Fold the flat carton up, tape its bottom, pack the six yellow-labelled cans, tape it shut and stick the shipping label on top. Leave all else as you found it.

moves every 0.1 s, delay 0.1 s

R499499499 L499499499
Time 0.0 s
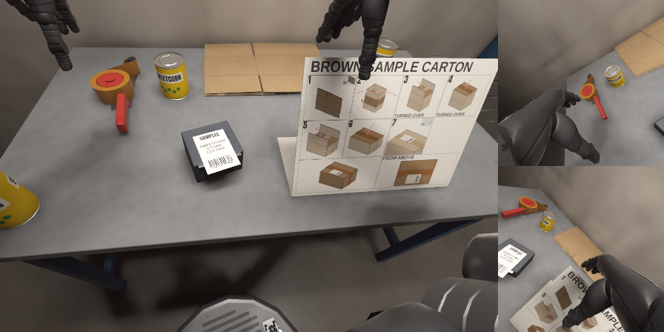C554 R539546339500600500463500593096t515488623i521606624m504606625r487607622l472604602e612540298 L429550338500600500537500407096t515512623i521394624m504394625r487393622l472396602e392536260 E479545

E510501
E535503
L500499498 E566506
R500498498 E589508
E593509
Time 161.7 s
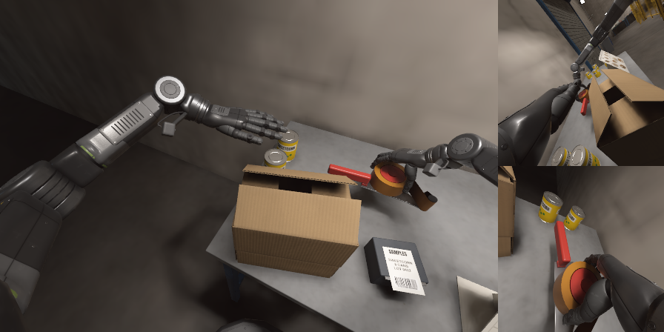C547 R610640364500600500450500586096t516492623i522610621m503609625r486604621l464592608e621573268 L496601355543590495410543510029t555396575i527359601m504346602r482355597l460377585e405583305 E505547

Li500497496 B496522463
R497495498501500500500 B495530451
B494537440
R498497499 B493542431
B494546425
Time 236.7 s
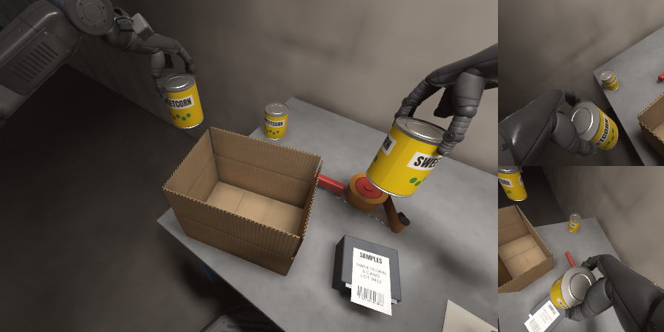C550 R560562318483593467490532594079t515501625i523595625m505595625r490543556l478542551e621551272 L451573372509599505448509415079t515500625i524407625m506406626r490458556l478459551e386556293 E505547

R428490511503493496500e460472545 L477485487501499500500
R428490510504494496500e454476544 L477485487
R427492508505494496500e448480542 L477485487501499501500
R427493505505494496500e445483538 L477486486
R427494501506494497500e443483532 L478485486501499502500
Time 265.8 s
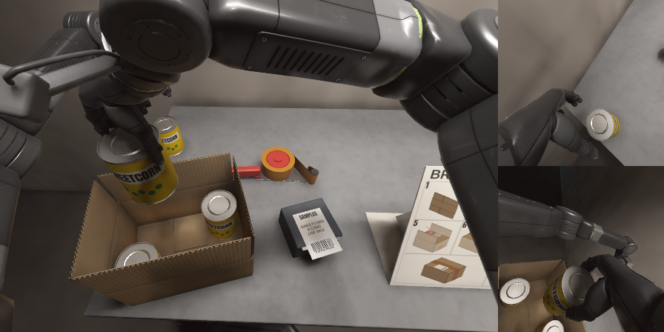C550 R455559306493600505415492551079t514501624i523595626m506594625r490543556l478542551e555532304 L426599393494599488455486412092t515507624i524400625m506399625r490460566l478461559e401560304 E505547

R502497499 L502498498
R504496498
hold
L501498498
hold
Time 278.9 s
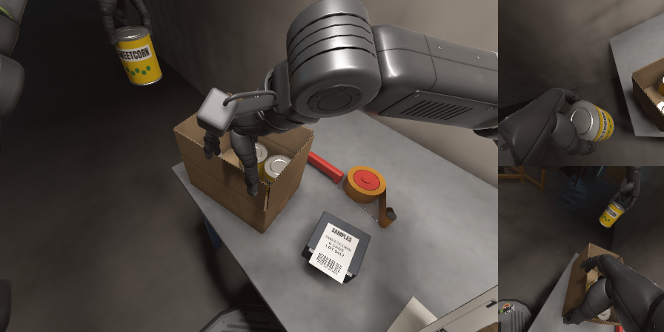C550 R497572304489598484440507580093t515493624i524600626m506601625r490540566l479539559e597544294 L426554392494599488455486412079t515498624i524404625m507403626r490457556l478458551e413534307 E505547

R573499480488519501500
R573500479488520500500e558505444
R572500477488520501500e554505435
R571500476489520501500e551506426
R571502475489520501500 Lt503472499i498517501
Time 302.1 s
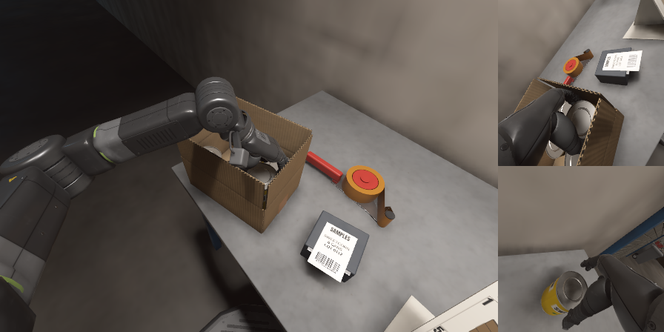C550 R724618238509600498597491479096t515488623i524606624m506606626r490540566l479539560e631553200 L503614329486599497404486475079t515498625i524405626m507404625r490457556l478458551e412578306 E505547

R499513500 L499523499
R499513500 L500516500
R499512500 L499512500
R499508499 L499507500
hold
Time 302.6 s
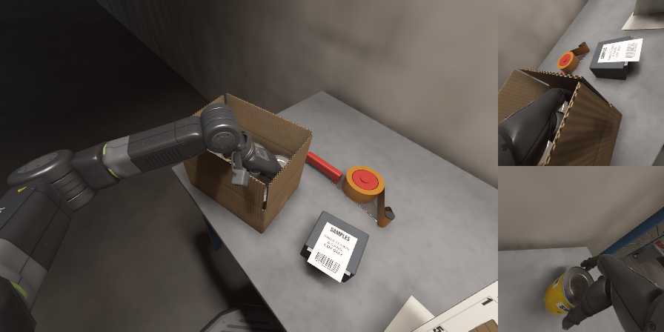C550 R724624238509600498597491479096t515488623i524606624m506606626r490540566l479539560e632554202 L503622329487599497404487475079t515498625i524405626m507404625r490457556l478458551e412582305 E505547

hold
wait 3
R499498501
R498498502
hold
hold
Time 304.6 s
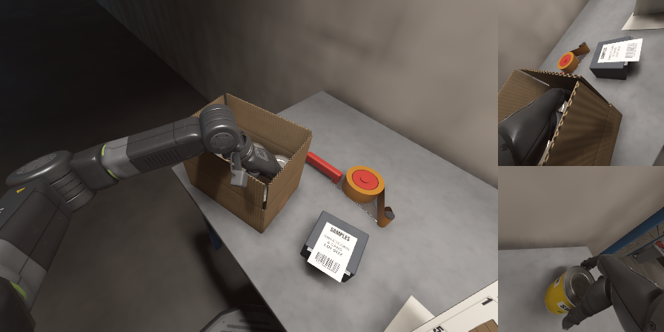C550 R724625238509600498597491479096t515488623i523605624m506606626r490540566l479539560e632554203 L503622329487599497404487476079t515499625i524405626m507404625r490457556l478458551e411583305 E505547

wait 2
Rt500503501i500496501m500499500 L499499500t502473499i498516501m500512500
Rt500508501i500490501m500494499 Lt501488501i499507501m500506500
Rt500513501i500485501m500489500 Lt500501500i500499500m500499500
Rt500512501i500493501m500488500
Rt500503500i500499500m500499500 Lt499501500i500498500m500498500
Rt500508502i500497501m500499500r500500499l500500499 Lt500501500i500498500m500498500
Rt500520502i499489501m500493500r500500497l500500497 Lt500503500i500496500m500496500
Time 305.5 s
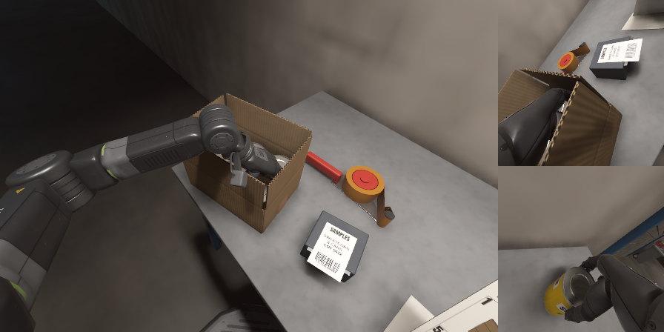C550 R724625238509600498597491479083t515499625i524596625m506597625r490540565l479539560e632554203 L503622329487599497404487475085t516502624i524402626m507402625r490457556l478458551e411583305 E505547

Rt501530501i499484502m500486500l501500497 Lt500506500m500496500r500502504l500501504
Rr500500497 Li500499500r500501504l500501503
Rt501530498i499483500m500486499r500500497l501501497 Lm500498500r500502507l501502506
Ri499483500 L499500500t500503499m500498500l501501503
Rr500500497 Lm499498500r500500504l500500503
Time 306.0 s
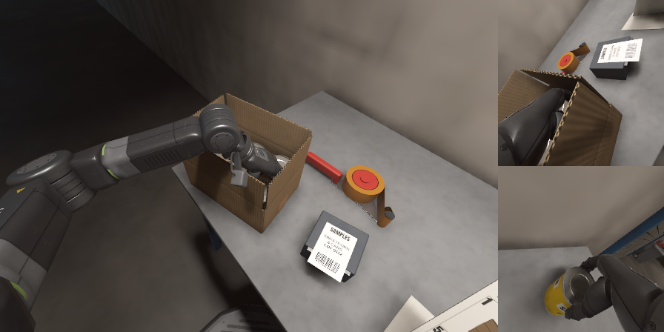C550 R724625238508600498597492479079t515501625i524594626m506595625r490540561l479540555e632554203 L503622329487599497404487476091t515505625i524400626m507398626r490459562l478461556e411583305 E505547

Rr500500497l500500498 Lt501504499r500500502l500500502
R499491500 L499494500r500500502l501501502
R499482500r499501498l500500498 L499485501499500501500l501501502
R499469500 L498469502r500500502
R498458500 L498455503t501502500m500502500
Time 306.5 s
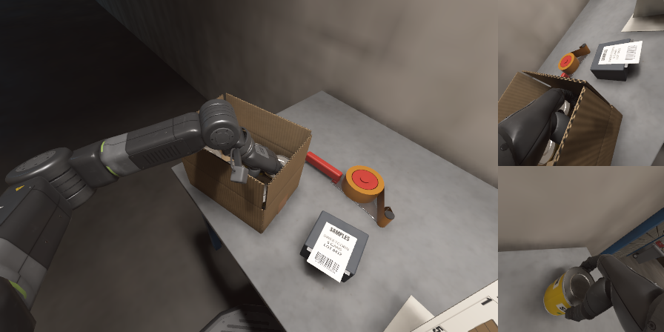C550 R724620238508600498597491479079t515501625i524594626m506594625r490541557l479540552e631553201 L503617329486599497404486476094t514507624i524400626m506397626r490459565l479461559e411580306 E505547

R498453500t502530499r500501499l500501499 L497444504t501497501i500501500m500501500r500501500
R498452500 L498440504t501492502i500504501m500504500r500500497l500499498
R498450500 L498442505t500490502i499504501m500504500l501500497
R499444501i498484501r500501499l500501499 L499447505r500500497l501500497
R499439501 L499458504t500506498i500496499m500499500r500500502l500500502
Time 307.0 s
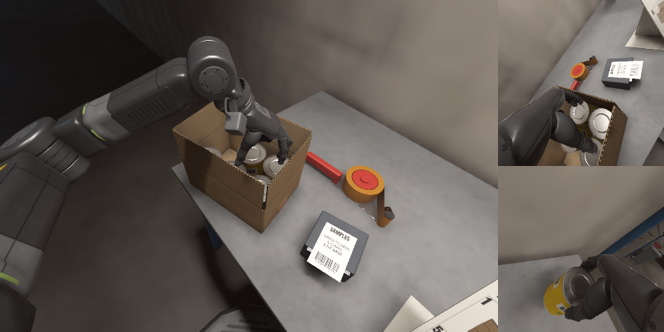C550 R724597238509600498597491479079t515501625i524594626m506594625r490542556l478541551e630550198 L502589331486599497404486476080t515498626i523404627m506402626r490460563l479461557e415567311 E505547

R498436500 L499469502r500500502l500500502
R498436500e505499515 L498480501r500500502
R498435501 L498484501r500500501l500500501
R496436507500499500500 L497487501t500501500r500500501
R491438513500497500500 L495487501500499500500
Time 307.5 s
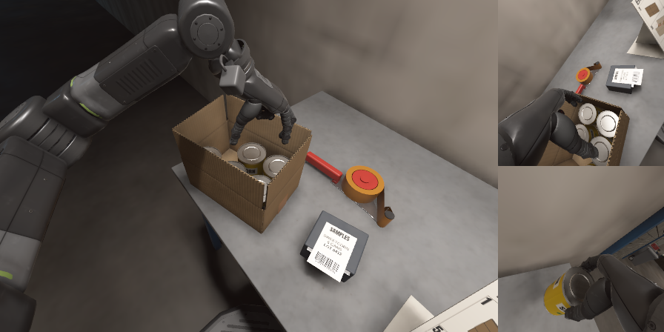C550 R724570238508600498597492479079t516501625i524594626m505594625r490542556l478542551e631549202 L502579332486599497404486476092t515507624i524400625m506400626r490460565l479461559e416561312 E505547

R480454529501493500500 L489488503500497500500e494490499
R469475545501489499500 L482491506501495499500
R460491557501487499500 L478494507501494499500
R456498559502486500500 L478495506501494499500
R454500558502486501500 L478495506500494499500
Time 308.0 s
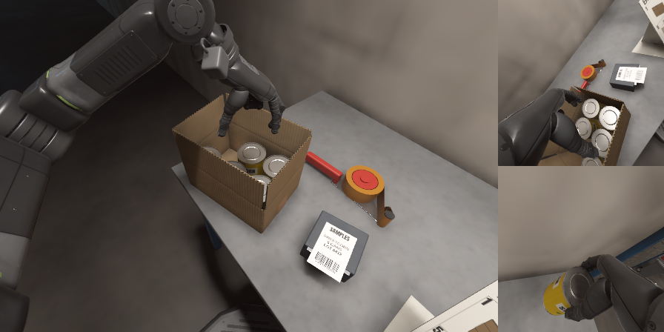C550 R711555256509600501599491494079t516501625i524594626m505594625r490542556l478542551e633548210 L496575334487599497406487469092t515507624i524400625m506400626r490460566l478461559e412558311 E505547

R453500558502485501500 L478495506500494499500
R452499557502485500500 L479495506500494499500
R450498556502485500500 L479495506501494499500
R449498553502486501500 L479495507501495499500
R448497551502486501500 L479495507501495500500
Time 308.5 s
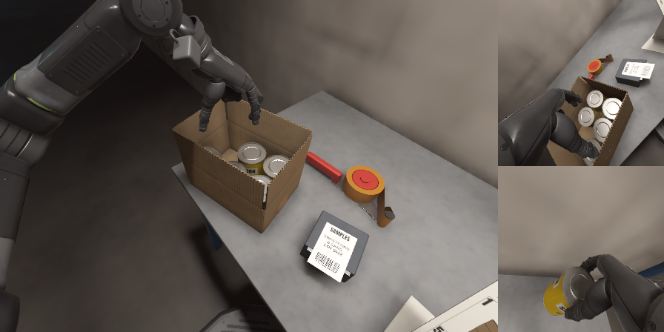C550 R686557286507600505598492520079t516501625i524594626m505594625r490542556l478542551e634549214 L485572337490599496409489459092t515507624i524400625m506400626r490460566l478461559e403558306 E505547

R446497551502486501500 L479495506500494500500
R446497549502487500500 L479495505500494499500
R460497535501490500500 L484496504500496499500
R479496516
hold
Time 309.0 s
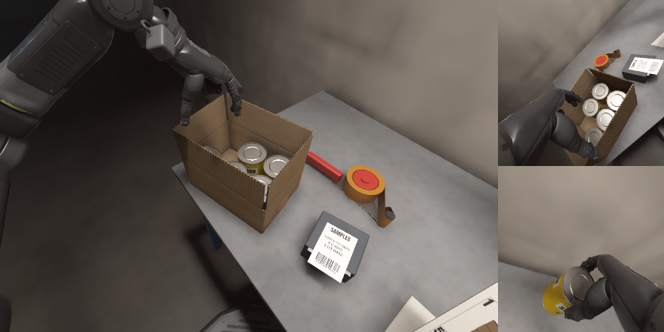C550 R666557305506599508592491538079t516500625i524594626m505594625r490542556l478542551e636551224 L478571339491599496413490452092t515507624i524400625m506400626r490460566l478461559e399558303 E505547

R500497497501500501500t499530499m501488500r500501500
hold
L498499499
R498496499
hold
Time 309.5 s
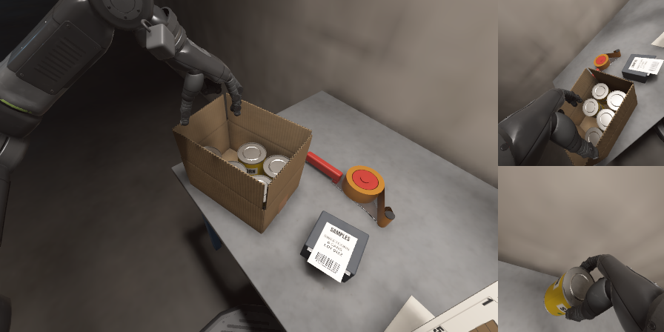C550 R666557305505599509592492538079t514501625i524594626m506595626r490543556l478542551e635551224 L478571339490599496413490452092t515507624i524400625m506400626r490460566l478461559e398558303 E505547

R499495497t503530499m501487499 L497499499
hold
R498495497 L497499498
hold
hold
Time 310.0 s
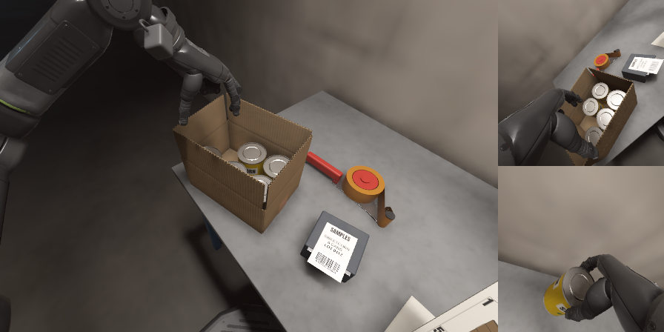C550 R666556305505599509592492538079t515500625i524594626m506594626r490543556l478542551e635551223 L477571339490599496413490453092t515507624i524400625m506400626r490460566l478461559e398558303 E505547

hold
R477497516501495500500 L491498502501498500500
R456497533501490500500 L484496504501496500500
R439497545501486500500e500504535 L478495506501494499500
R438496544501486500500e497502537 L478495507500494499500
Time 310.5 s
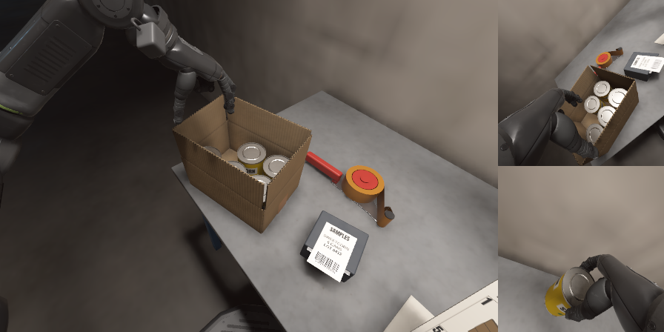C550 R653557315504599510588492547079t516500625i524594626m506594626r490543556l478542551e635552232 L473570341491600496415490449092t515507624i524400625m506400626r490460566l478461559e395557301 E505547

R438495541501486500500e495501539 L479495506500494499500
R439496538501487500500e493502540 L481495504501495499500
R438496536501487500500 L480495504501495499500
R437495535501487500500 L480494505501495499500
R434495534501486500500 L479494505500494499500
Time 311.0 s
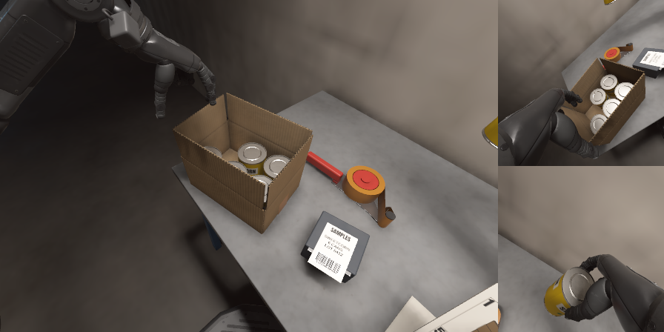C550 R623556334502599512575491565079t515500625i524594626m506594626r490543556l478542551e631552251 L464568343493600496420492441092t515507624i524400625m506400626r490460566l478461559e390557297 E505547

R434496532501486500500 L479495505501494499500
R433496530501486500500 L479495505501494500500
R433496528501487500500e477497541 L480495505501495500500
R433496527501487500500e475495539 L480494505500495499500
R432497525501486500500 L480495505501494499500
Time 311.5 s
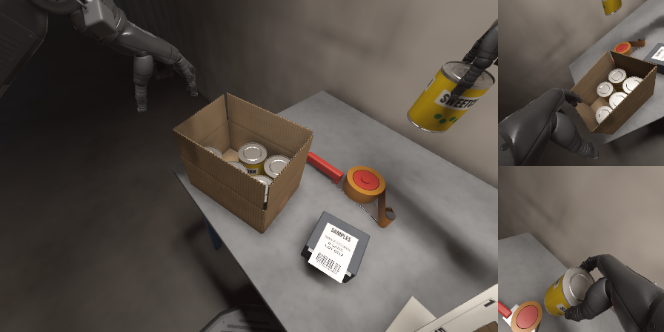C550 R591556349499599513558490581079t515500625i524594626m506594626r490543556l478542551e621552272 L454566346494600496426493433092t515507624i524400625m506400626r490460566l478461559e386556293 E505547

R431497524500486500500 L480495505501494499500
R430497522500486499500 L479495505501494500500
R430497520501486499500t503530499m500488500 L479494505500495499500
R429498518501486499500e462494532 L479494505501494499500
R430497516500486499500e462493528 L480494505501494499500
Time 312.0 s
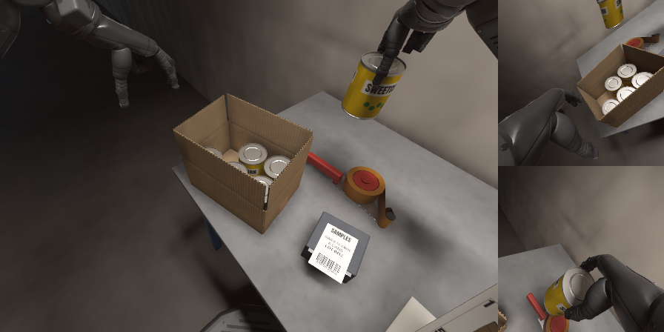C550 R557556360498599513537489592079t516500625i524594626m506594626r490543556l478542551e604551290 L445564349496600497432495426092t515507624i524400625m506400626r490460566l478461559e382556289 E505547

R429497514500486499500e458492527 L480494505501494500500
R429498512500486499500e455494525 L480494505501494500500
R429499510500486499500e454495522 L480495505501494500500
R428500508500486499500e451494520 L480494505501494499500
R429500505500486499500e451494516 L480494505500494499500e494496493
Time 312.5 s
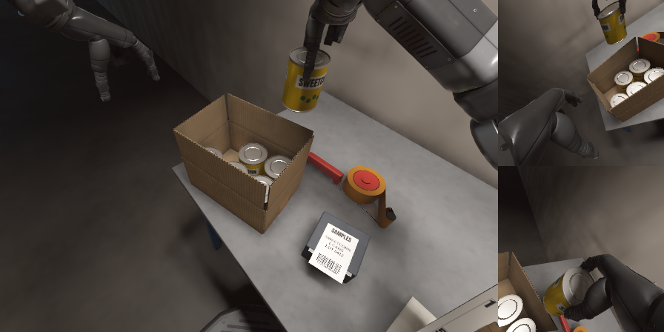C550 R525557366497599511516490598079t517500625i524594626m506594626r490543556l478542551e586548300 L436562352497600498440496420092t515507624i524400625m506400626r490460566l478461559e380555286 E505547

R429501503500485498500e449495513 L480493505500494499500
R429500502500485498500e446493510 L479493505501494500500
R429502502500485498500t500530499m500488499e444492507 L480494505501494500500
R434501502500487498500e449484502 L481494505501494500500
R457500500500491499500e468485499 L488495503
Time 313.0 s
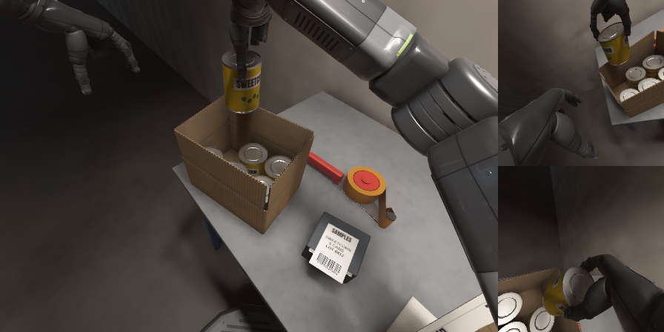C550 R486559368499600509489491599079t517500625i524594626m506594626r490543556l478542551e556543306 L425559356499600498449498414092t515507624i524400625m506400626r490460566l478461559e378553282 E505547

R484497499e489490498
hold
L504499498500500500500
hold
hold
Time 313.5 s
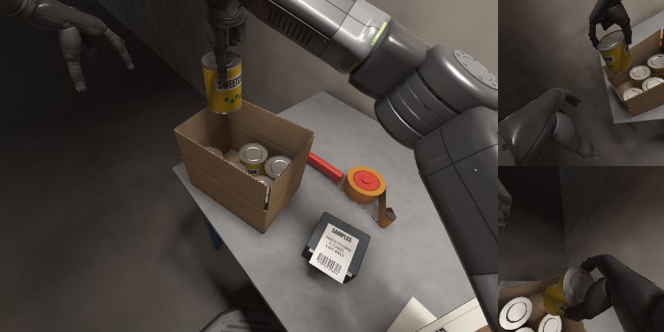C550 R482559368499600509486491599079t516500625i524594626m506594626r490543556l478542551e553541305 L424559356499600498450498413092t515507624i524400625m506400626r490460566l478461559e377553282 E505547

hold
R501497498 L502498498
R503497498
hold
hold
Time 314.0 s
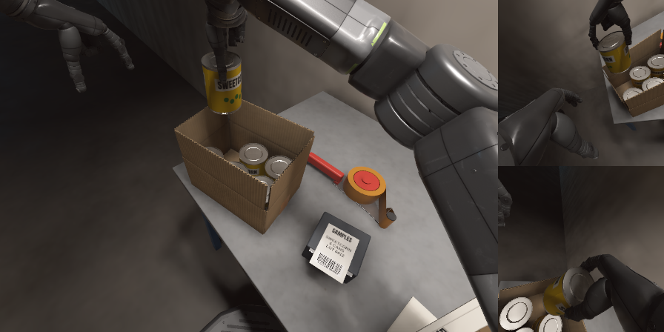C550 R482560368499600509486491599079t516500625i524594626m506594626r490543556l478542551e554541305 L424559356499600498450498413092t515507624i524400625m506400626r490460566l478461559e378553282 E505547

hold
hold
R500518503t499530499e503502500
R501539507e504513502
R502555510e504525503
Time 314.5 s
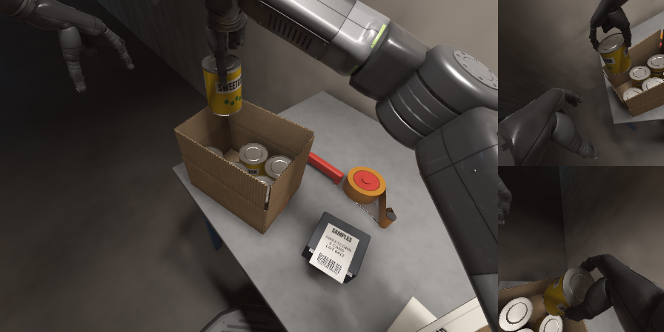C550 R482567370499600509486491599079t515500625i524594626m506594626r490543556l478542551e555543306 L424559356499600498450498413092t515507624i524400625m506400626r490460566l478461559e378553282 E505547

R501552510e502529502
R501549507e499527502
R501545504e499525501
R501543500t502530499e500524500
R501541499e500523499
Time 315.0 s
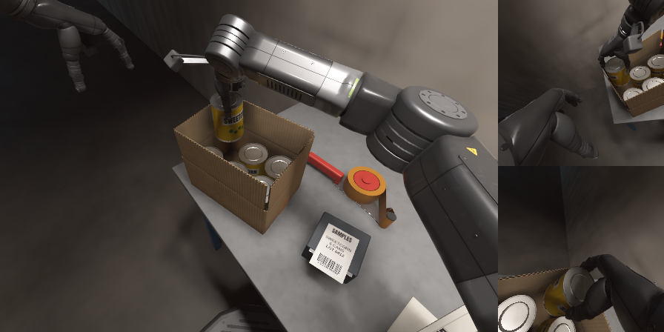C550 R482592373499600509486491599079t514500625i524594626m506594626r490543556l478542551e556556306 L424559356499600498450498413092t515507624i524400625m506400626r490460566l478461559e378553282 E505547

R501540498e499522499
R501540499e498522498
R501540499e497522498
R501538499e497521497
R500530498e496517497 L501499498
